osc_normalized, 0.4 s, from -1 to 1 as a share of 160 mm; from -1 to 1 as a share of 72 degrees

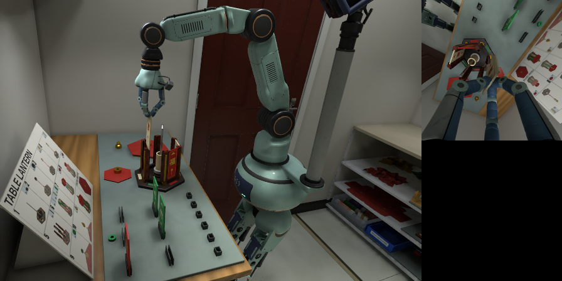R 493 -43 318, 1 1 -100, 100 -1 1, 0, tips 0 -10 146, 5 4 145, -6 4 145. Base. Camera 664 823 626, -40 -82 -40, -92 38 13

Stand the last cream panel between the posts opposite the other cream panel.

[-0.002, -0.299, -0.031, -0.004, 0.001, 0.000, 0.84, 0.000, 0.000, 0.000, 0.000, 0.000, 0.000, 0.000, 0.000, 0.000, 0.000, 0.000, 0.000]
